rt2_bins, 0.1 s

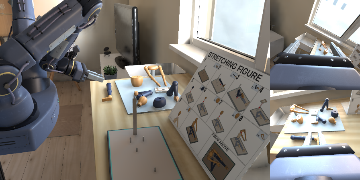R 357 126 114, 88 12 -45, 10 -99 -7, 22. L 230 435 258, 98 19 -9, 21 -92 32, 110. Base. Camera 317 -891 462, 18 91 -38, 98 -20 -2

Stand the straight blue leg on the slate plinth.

0 128 128 119 128 128 128 204 128 128 119 128 128 128 0 128 128 128
